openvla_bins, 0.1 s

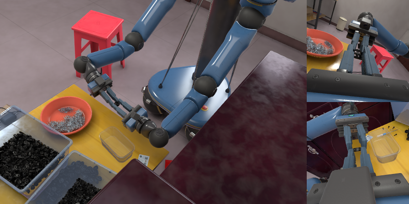R -162 1 1156, 65 73 -23, -75 54 -38, 15. L -143 12 1135, -73 -55 40, 68 -66 32, 22. Camera 1522, 9 -68 -73

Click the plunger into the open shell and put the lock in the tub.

128 128 128 128 128 128 26 128 128 128 128 128 128 43
